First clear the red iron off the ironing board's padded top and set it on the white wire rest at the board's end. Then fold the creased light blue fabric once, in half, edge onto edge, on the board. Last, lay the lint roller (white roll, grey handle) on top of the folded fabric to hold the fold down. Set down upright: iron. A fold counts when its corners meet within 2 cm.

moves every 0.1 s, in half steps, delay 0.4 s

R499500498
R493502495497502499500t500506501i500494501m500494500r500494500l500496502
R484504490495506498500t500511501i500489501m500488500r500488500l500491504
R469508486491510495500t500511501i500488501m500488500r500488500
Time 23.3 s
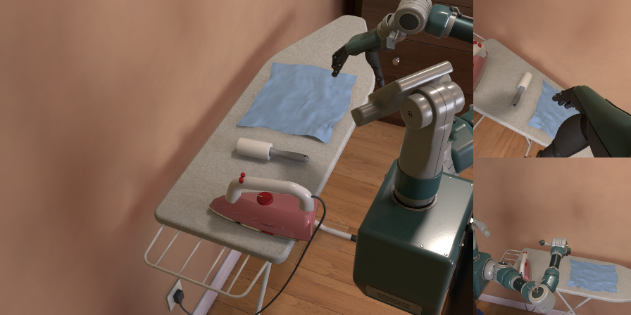C544 R562731553500600499412501548096t515488623i521606624m504606625r487607622l472604602e654699508

R457512481486516494500t500512500i500488500m500488500r500488500
R446518476479522493500t500512500i500489500m500488500r500488500l501494503
R437520471476524492500t500511500i500490500m500489500r500489500l501490503
R434520470475526490500t500512500i500495500m500496500r500494500l501490502
R437520471475526490500t500501500i500499500m500498500r500499500l500495501
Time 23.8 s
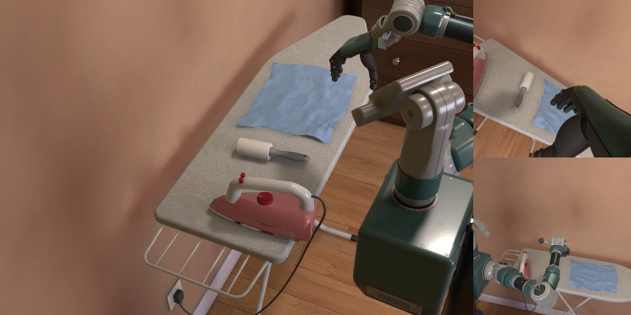C544 R557733551503600493416506554076t515501624i521592626m504593625r488593622l472596606e651697513

R438522470474526493500t500504500i500497500m500498500r500499500l500498500
R440520469474526493500t501518497i500488499m500493499
R446518473478524491500t500499500i500499500m500498500
R456514479481520494500t500495500e444552550
R466512481484516495500e458532532
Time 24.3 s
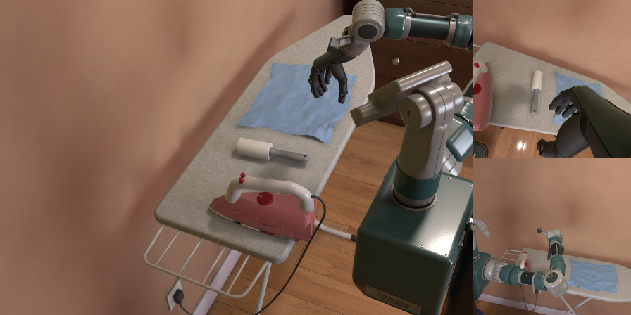C544 R541738543507595470432527568055t515512624i521582626m504583625r488583622l473586609e635697530

R468510480484516495500m500501500e469480513
R457514477481520494500e462430501
R445516474478524491500e451416500
R439520472475526490500
R441522471475526490500
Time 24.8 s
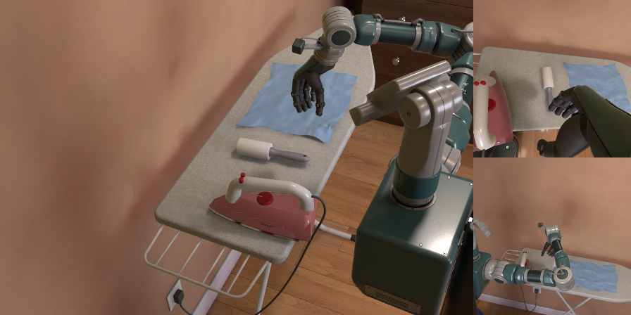C544 R529742537506588453447543573053t515513624i521581626m504581625r488582622l473584609e622704541

R443524470476526492500
R445524469476526492500
R450526471476526492500
R455530473476528492500
R462536472473528491500
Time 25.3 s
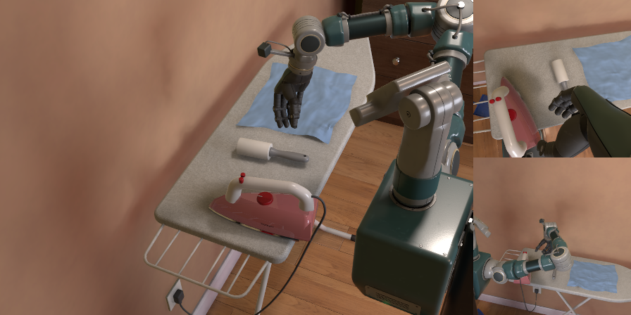C544 R514747529501575434468562571054t515513624i521581626m504581625r488582622l473584609e605684541

R467542474475526490500
R478544478479524493500
R487542482481520494500
R496534487484516495500
R500522491491510495500
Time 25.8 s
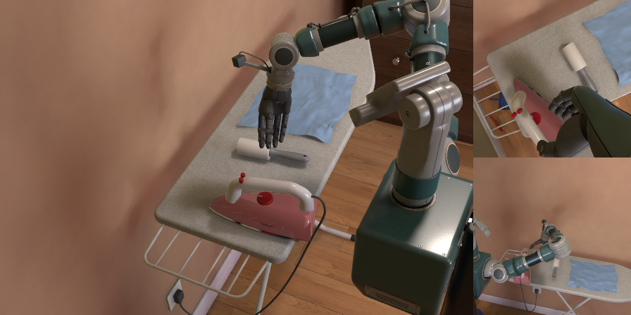C544 R502755522489559420490579560054t515513624i521581626m504581625r488582622l473584609e590682543

R502510495
R502502495500502500500
R501500497
hold
R500500496
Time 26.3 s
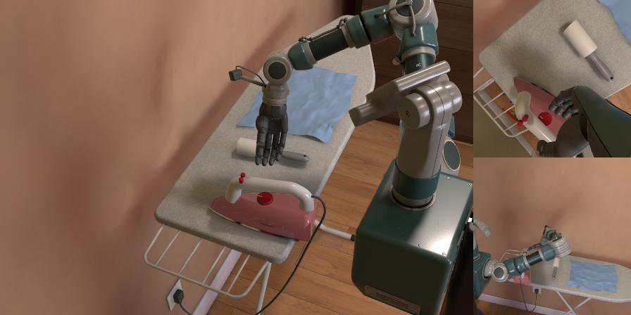C544 R499763519481550416501586551054t515513624i521581626m504581625r488582622l473584609e586685545

R497508481500498500500
R495516467
R492524453500498500500
R490528444
R490528444
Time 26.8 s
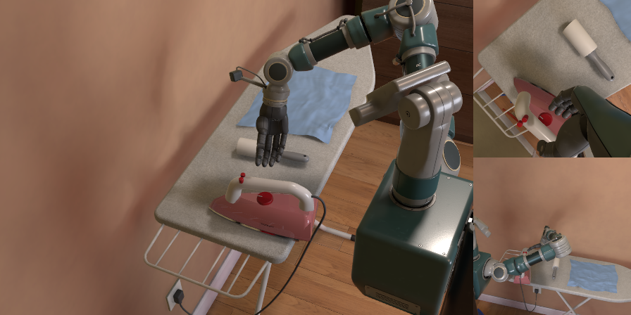C544 R499764518481550416501586551054t515513624i521581626m504581625r488582622l473584609e586685545

R491526451
R493518459
R495512467
R497506481
hold
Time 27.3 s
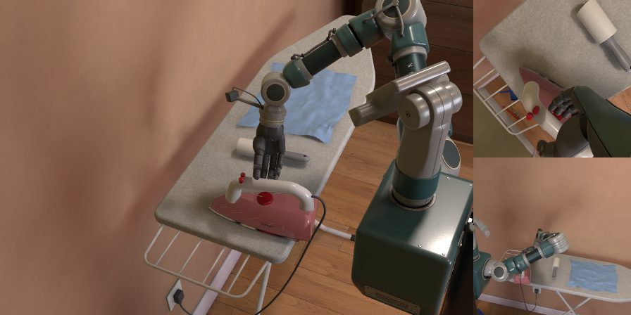C544 R497771506482550415500586551054t515513624i521581626m504581625r488582622l473584609e578683544

hold
Rm500501500
Rm500502500
hold
R502498495
hold
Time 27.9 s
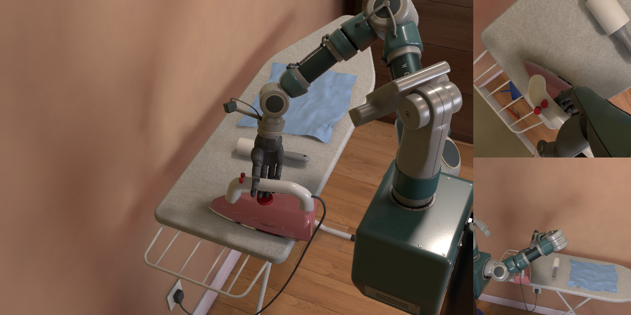C544 R496773502482550416500586551053t515513624i521581626m504580625r488582622l473584609e575683543

hold
Rt500501501i500499500
R501502493t500505500i500495500m500496500r500495500l500495500
R499504489
R497506486t500505500i500495500m500495501r500495500l500495500
R497506486t500504500i500494500m500496500r500495500l500495500
R500504487t500504500i500494500m500495500r500495500l500495500
R501504488t500504500i500494500m500495500r500495500l500495500
R499502489t500504500i500494500m500495500r500495500l500495500
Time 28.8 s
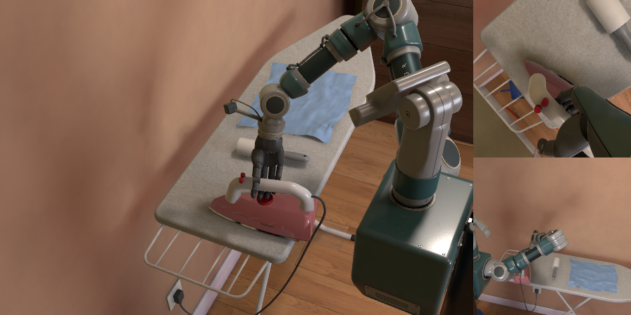C544 R496773501482550416500586551045t515517624i521577626m504577625r488578622l473580609e573682543

R498502492t500504500i500500499m500495500r500495500l500495500
R499500494t500504500i500501500m500495500r500495500l500495500
R500498496501498502500t500505500m500495500r500495500l500495500
Rt500505500m500495500r500495500l500495500
R501498497500500500500t500505500m500495500r500495500l500495500
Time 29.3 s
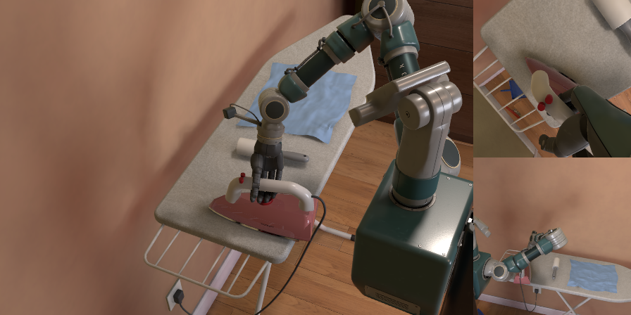C544 R495774498482550416500586551032t515522624i521569626m504569625r488570622l473572609e572682543

Rt499505500m500495500r500495500l500495500
Rt499505500m500495500r500495500l500497500
Rt500505500m500495500r500494500l500501500
Rt500505500m500495500r500494500
Rt500505500m500495500r500494500
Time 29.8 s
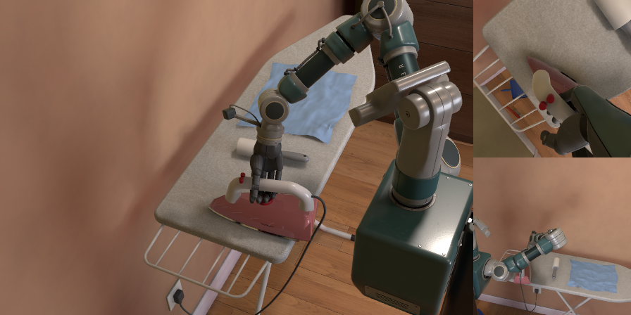C544 R495774498482550415500586551022t516529625i521571626m504561625r488562622l472565609e572682543

Rt500505500m500495500r500495500
Rt500505500r500499500
Rt500505500r500500499
Rt500503499i500497499r500501499l500499500
Rt501514494i500490498m500496498
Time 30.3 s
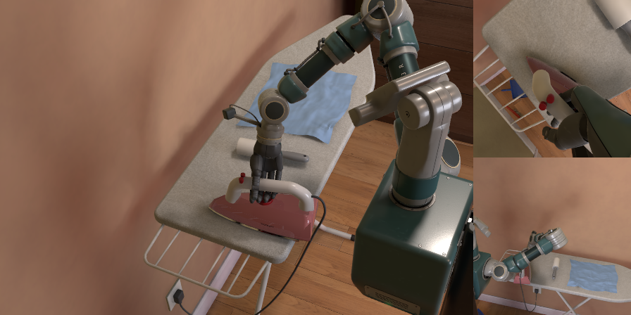C544 R495774498482550415500586551010t515537625i521571626m504554625r487554622l472565609e572682543

Rt504527485i499483495m500492495r500499499l500498500
Rt505534478i499479493m501488493r501496498l501497499e507508501
Rt503523485i499484495m501491495e511512499
R501494497i500482493r501497499l500498500e514514497
Re514516497
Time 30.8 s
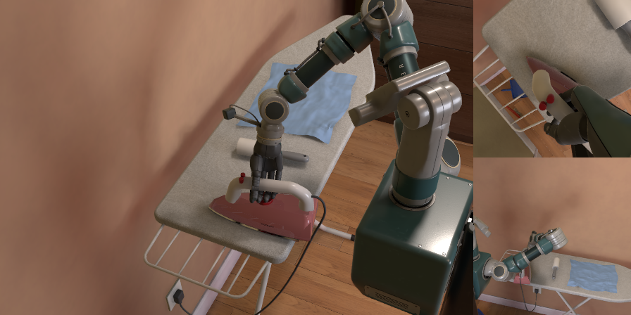C544 R495774498482550415500586551000t516548622i521566625m504551625r487555622l472565609e572682543

Rm499492496e516520496
Rl501498500e518522496
R501492497m500493497r500498499l501497499e518524496
Rm501495498e517526494
Re519528493
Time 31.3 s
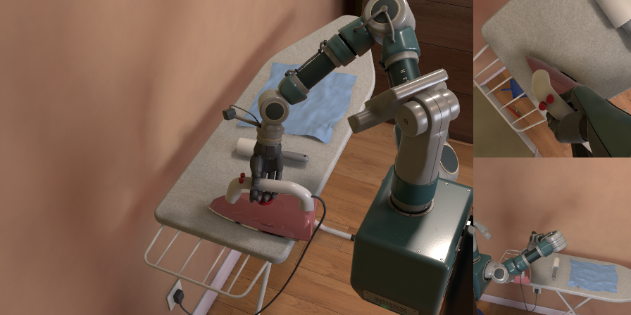C544 R495775498482550415500586550000t518556617i521563624m505548623r488551620l472563609e575687542

Rl500499500e519530493
Rt502519488e516530492
Ri498482493e516530492
R502494499l500498500e513530491
Re513530491
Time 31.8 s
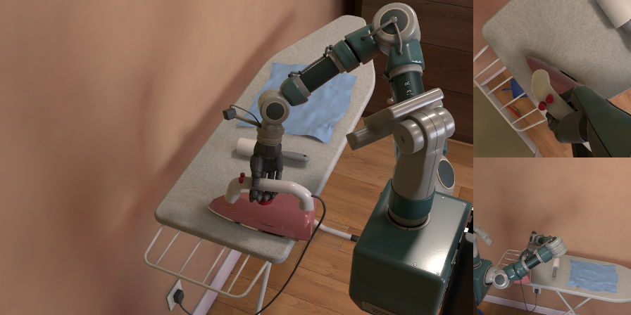C544 R495775498482549415500586550000t518557617i522563624m505547623r488551619l473561609e579694541

Re512530492
Rt502518488l501497499e510528493
Re508524494
R501496497e505522493
Ri500481493l500499500e504518494
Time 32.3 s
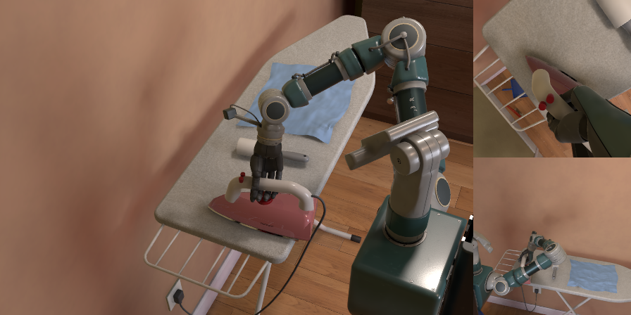C544 R495775498482549415500586550000t518557617i520563624m505547623r488551620l472562609e583703539

Re502514495
Rt502518489
Re501506497
hold
hold
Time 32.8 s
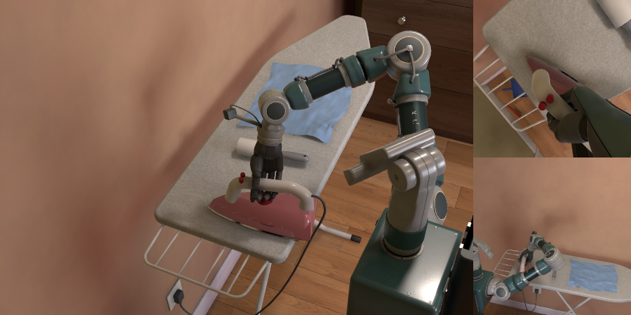C544 R495775498482549415500586550000t518557617i520563624m505547623r488551619l473562609e585709538

hold
R502482499e504506503
R501466497t501517489e504510504
R492450488502502499500r500498499e496496497
R478442478502506499500e480486492
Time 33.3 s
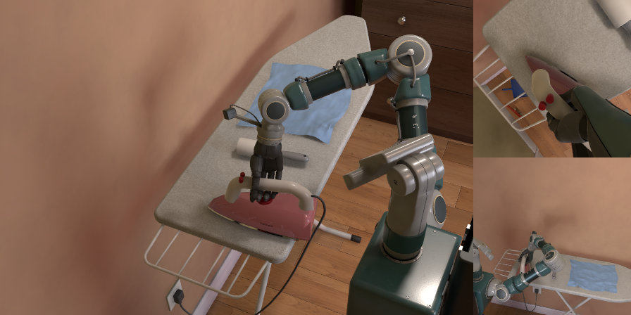C544 R495775498482549415499586550000t518557618i520563624m505547623r488551619l473562609e585710538

R455456455504510498500m499495498e454492496
R435480436504514498500e428502500
R424498428502516499500e414508498
R423500426502516499500l501497499e411512492
R426498427502516499500e411504482
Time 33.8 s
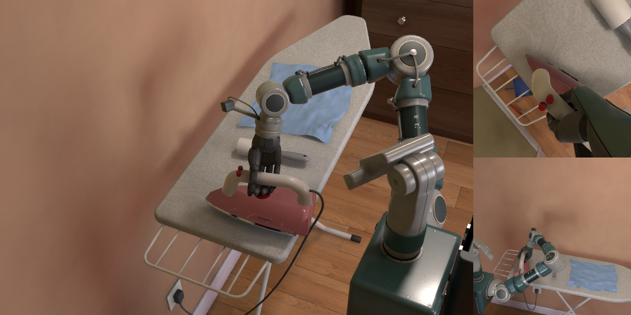C544 R492765495479549415500587550000t517557618i520563624m505547623r488551619l473563609e582709538

R429498428502516499500e413498474
R440502438502514499500l500498500e421512481
R453510450501512497500t503517490i500481492m501496498e423562507
R467516469501510497500t503516490e435588523
R480522487e456574519
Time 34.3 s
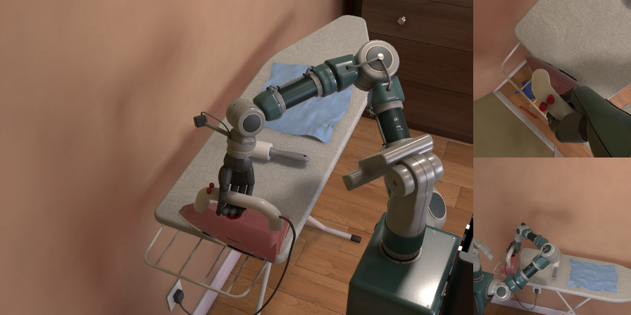C544 R472766477468550419508586550000t516557617i520563624m504547623r488550619l472562608e559711535

R495514494i499481493e479536508
R502504495e491510500
R504494496l500496499e495502498
Re496500497
R502494499
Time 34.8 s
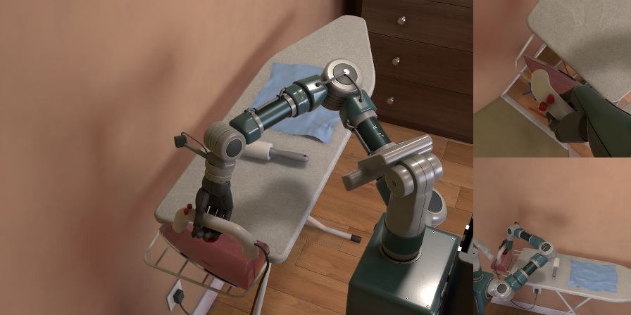C544 R461771467462549422511587549000t517557618i521563624m504547623r488551619l472563609e546726538

Ri500480492m500496499
Rl501498500
hold
hold
hold
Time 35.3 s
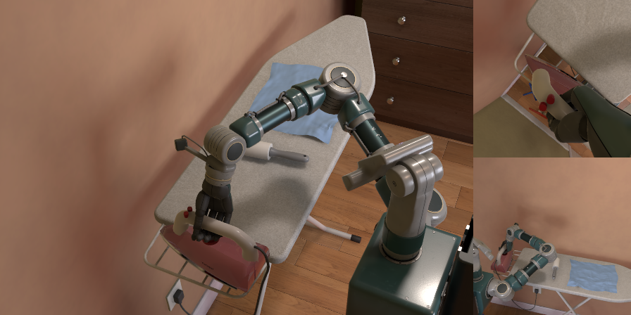C544 R461772467462549421511587549000t517557618i520563624m504547623r488550619l472562608e546727538

Rt503516491
hold
hold
Rt503517490m501495498
hold
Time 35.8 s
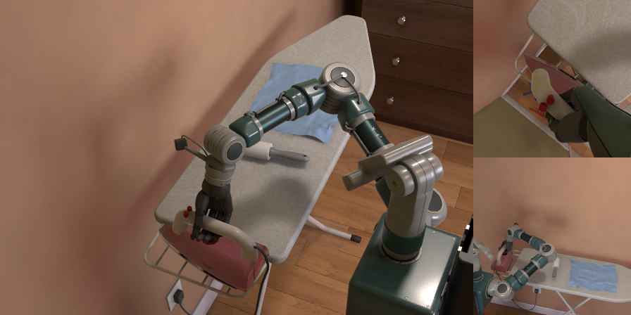C544 R461772467462549421511587549000t517557618i522562624m504547624r488550619l472563609e546727538

Rl500497500
hold
hold
Rl500496499
hold
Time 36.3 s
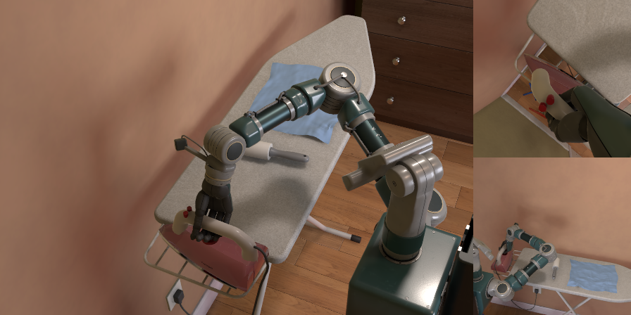C544 R461772467462549421511587549000t517556618i522562624m504547624r488550619l473563609e546727538

Rm500494497
hold
Rm501495497
Ri498480492m501496498
hold
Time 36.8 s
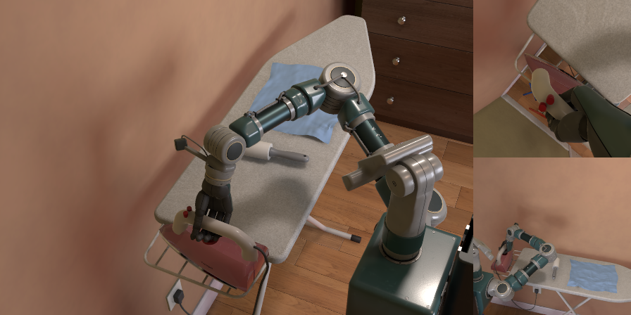C544 R461772467462549421511587549000t517556618i522562624m504547624r488550619l472562609e546727538

hold
hold
Rl501497500
hold
hold
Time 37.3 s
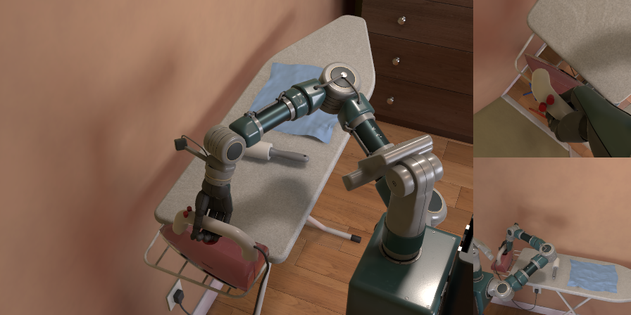C544 R461772467462549421511587549000t517556618i522562624m504546623r488550619l472562609e546727538

R502502499503502496500l501496499
R502512499502504495500e488510499
R502522499501504493500
R502526499
R502522499i498480491
R503516496503500496500t504516490
R503512496
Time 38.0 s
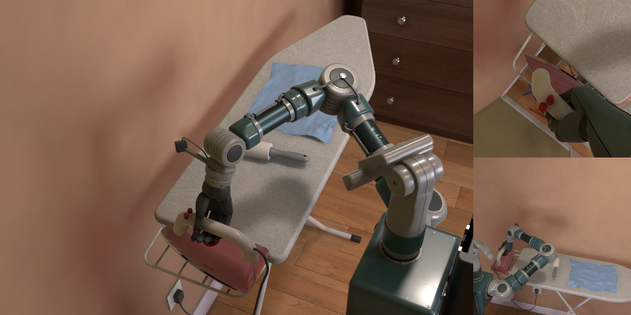C544 R461775467462549422513587548000t517556618i522562624m503546623r488550619l472561609e545729538

R503512496504500496500
R502506499t504516491
Ri500479491
Rm501497499
Rt505517490
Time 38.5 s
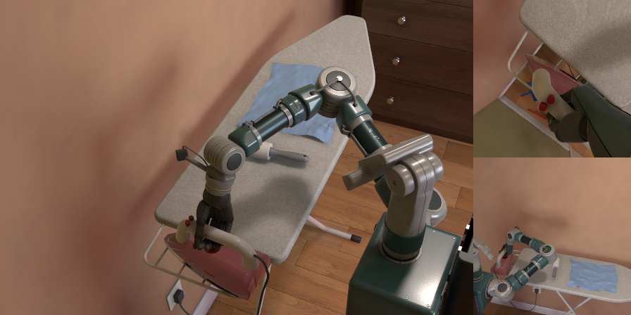C544 R461780467462550422514586548000t516556618i520562624m504546623r488550619l472561609e545730539

Rr500501501
Rl500499500
Rr500500501
Rr500499500
Rl500498500
Rr500499500
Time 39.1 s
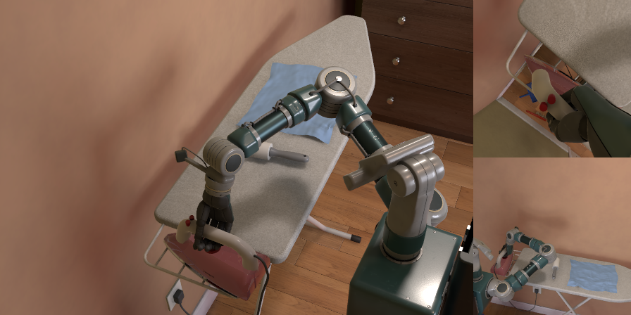C544 R461781467462551423515586549000t516556618i521562624m504546623r488550619l472560609e544730538

Rr500499500
Rl500498500
hold
Rr500501500l500497499
Rl501497499
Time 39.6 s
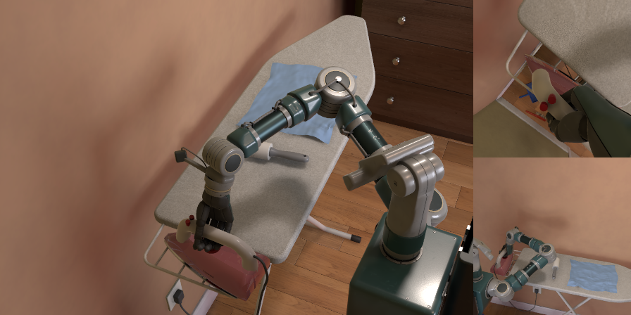C544 R461781467463551423515585550000t517556618i521562624m504545623r488549620l472560609e544730538

Rm500498499
Rr500499500
hold
hold
hold
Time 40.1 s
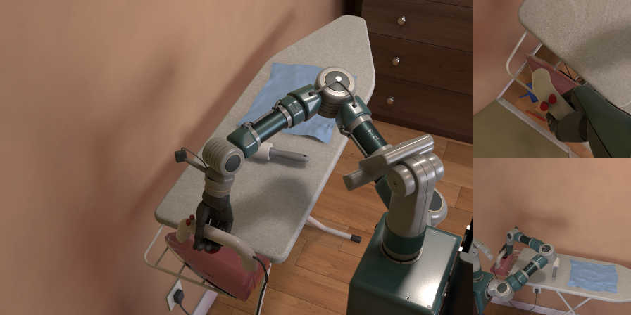C544 R461781467463551423515586550000t517556618i521562624m504545623r488549620l472558609e544730538

Rr500501500
Rl500499500
R501502497498500501500t504514492i499482492
R501500497t502506497i500492498m500499500
Rt500499500i501500500m500501500l501500500
R502496499t500499500i501501500l500502500
Rt500498500i500501500m500503500r500502500l500502500
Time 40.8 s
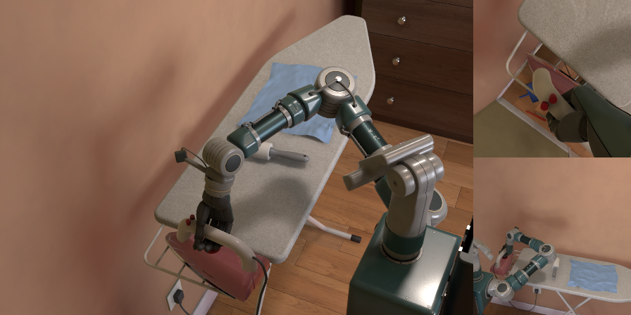C544 R461781467462551423515586549000t516556618i520562624m504545623r488549620l472558609e544730538

R501498497t500498500i499501499m500503500r500503500l500503500
Rt499493501i499503499m500506500r500506500l500503500
Rt498477505i500513501m499515502r500515501l500509500
Rt498469505i500518501m499519502r499520502l499514500
Rt499472504i501516501m500521502r500515501l500513501
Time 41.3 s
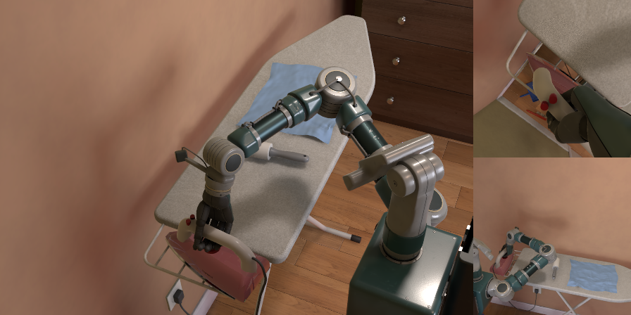C544 R461781467462550422515586549000t517554618i521565624m504547623r488551620l472561609e544730538

Rt500484502i500508500m501515501r500511501l500509500
Rt500492501i500501500m501512501r500508500
Ri500497500m500512501r499507501
Ri500496500m500513501r499507500
Ri500496500m500513501r499507501
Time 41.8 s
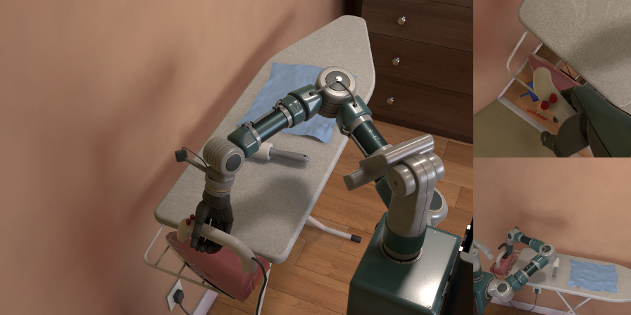C544 R461780467462550422515586549039t515522624i521584625m504566624r488571621l472577609e544730538

Ri500496500m500514502
R503508501i500496500m500514502r500506500
Ri500496500m500515503r500506500
Rm500515503
Ri500497500m500516502
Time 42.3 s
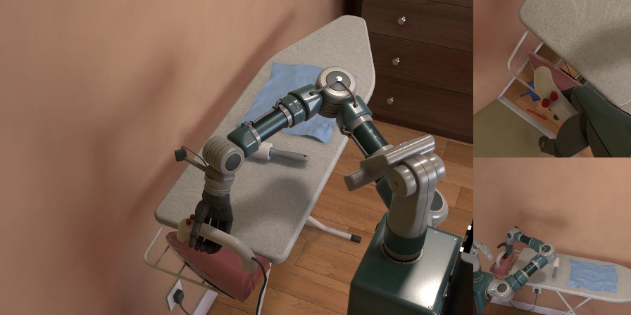C544 R461780466462550422515586549041t515519624i521580625m504570623r487575622l472578609e544730538

Rt500498500i500500501m500518502r500507500l500502500
R504508504t500494500i500505500m500524501r500512500l501504500
R507506510i500506500m500525500r499513500l501504500e513492505
R512504519m500526500r499512500l500504500e521482503
R515504526t500498500m500524499e529478504
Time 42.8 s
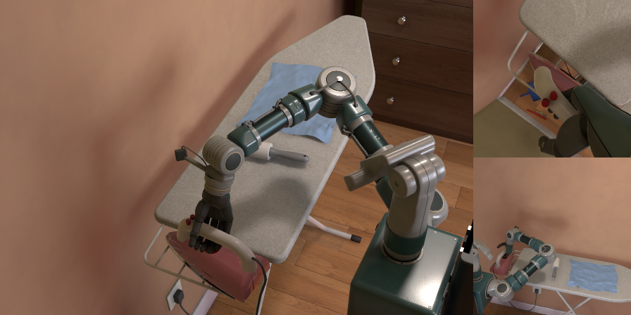C544 R461779467462550422515586548041t515518624i521576625m504572625r488576621l472578609e544730538

R518500531i500499500e535480507
R520494537i500499500m499520499r500503500e540478509
R527482549m499517500r500496500e550476511
R535468561503500501500m499509500r501493500e559486515
R542464575506500499500m500492501
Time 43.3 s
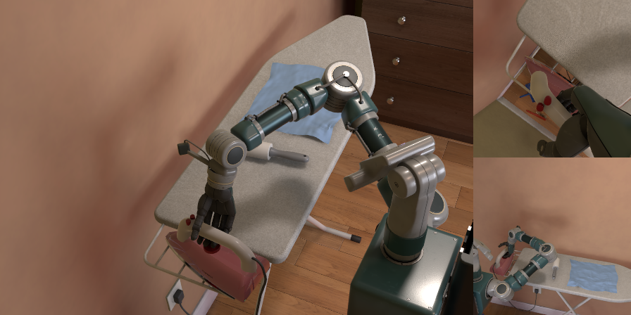C544 R463777472462551423515586549056t515513624i521582625m505584625r487589621l473584609e549724538

R547470586511500495500m500484501r500496500
R547482595518500491500m500484500
R547494600523500488500e546502511
R547500600527500487500e541506511
R548500601527500487500
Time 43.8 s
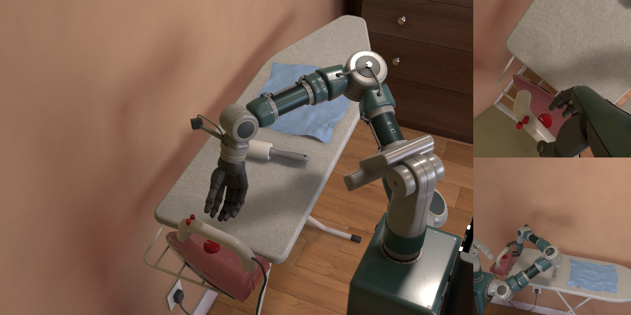C544 R472771490463554425517584552059t515512624i521581625m504591626r488583621l473584609e564721542

R548500601527502487500m500499500
R548500601529502486500
R548502601528500484500e527506505
R548502601528500484500e528510506
R548504601529500486500
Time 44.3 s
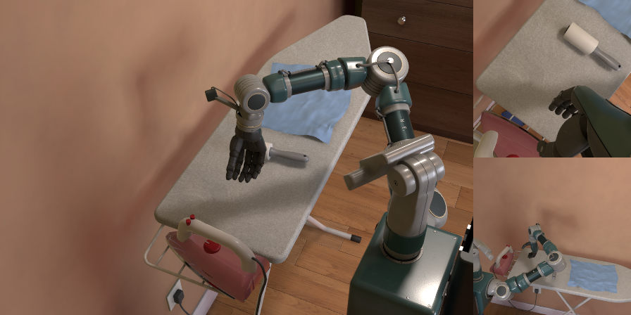C544 R485771517469573438525569569055t515512624i521581625m504582625r487582621l473584609e576722544

R547502600529502486500
R547502600529502486500
R548502601529500486500
R548502601529500486500e521514505
R548502601529502486500
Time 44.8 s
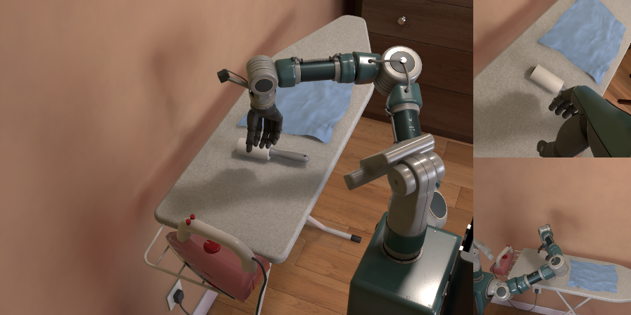C544 R497772545480588458532547582054t515512624i521581625m504581625r487582621l473584609e583723545

R548502601529502486500
R548502601529500486500
R544502594527500487500
R543502586526500489500
R532500569521500492500
